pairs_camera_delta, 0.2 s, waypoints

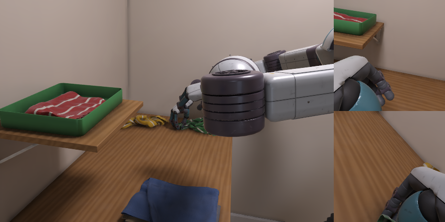R 73 89 1701, -5 94 34, -93 8 -36, 7, tips 21 42 153, 30 70 155, 6 69 155. L 100 -16 1133, -15 54 83, 98 -3 20, 40, tips 21 -28 153, 30 -88 154, 6 -88 155. Base. Camera 669, 4 -94 -33

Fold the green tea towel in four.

R: position x=+3 y=+0 z=+2 grip=-7 thumb thumb_x=+0 thumb_y=+4 thumb_z=+0 index index_x=+0 index_y=-6 index_z=+0 middle middle_x=+0 middle_y=-5 middle_z=+0 | L: position x=+0 y=+0 z=+0 grip=-1 thumb thumb_x=+0 thumb_y=+0 thumb_z=+0 index index_x=+0 index_y=+1 index_z=+0 middle middle_x=+0 middle_y=+0 middle_z=+0 | base forward=+0 left=+0 turn_left=+0.0
